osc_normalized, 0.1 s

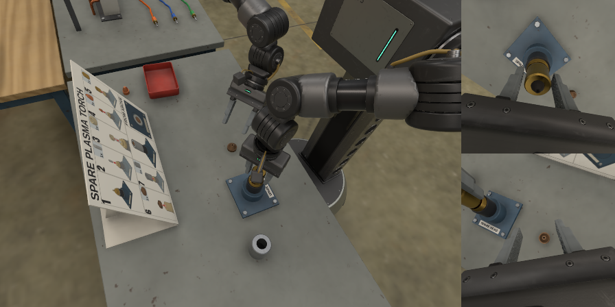R 529 -7 977, 55 30 -77, 48 -88 0, 56. L 557 160 967, 0 0 -100, 45 -89 0, 47. Camera 849 409 1629, -33 -43 -84, -86 50 8

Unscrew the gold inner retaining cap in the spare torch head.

[0.000, 0.000, 0.000, 0.000, 0.000, 0.000, -0.02, -0.003, -0.001, -0.001, 0.000, 0.000, -0.003, 0.88]
